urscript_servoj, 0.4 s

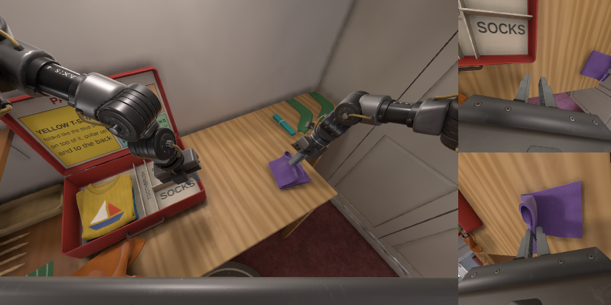R joints 87 40 -115 82 -49 26 -58, 542 -257 93, -13 45 -89, 23 -86 -46, 9. L joints 106 24 -116 133 -55 -13 31, 405 115 196, 12 -23 -97, 27 -93 26, 19. Torso joints 749. Base. Head 0 52. Camera 126 0 688, 62 0 -79, 0 -100 0
servoj([1.5229, 0.6896, -2.0058, 1.4320, -0.8624, 0.4482, -1.0150]) # right
rq_move(234) # right
servoj([1.8486, 0.4172, -2.0266, 2.3289, -0.9567, -0.2212, 0.5352]) # left
rq_move(212) # left
set_torso([0.749])
set_base([0.000, 0.000, 0.0000])
set_head([0.0021, 0.9063])

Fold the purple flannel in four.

servoj([1.4338, 0.7006, -2.0190, 1.2191, -0.7874, 0.6952, -1.1740]) # right
servoj([1.8485, 0.4175, -2.0268, 2.3284, -0.9566, -0.2207, 0.5344]) # left
set_base([0.000, 0.000, -0.0007])
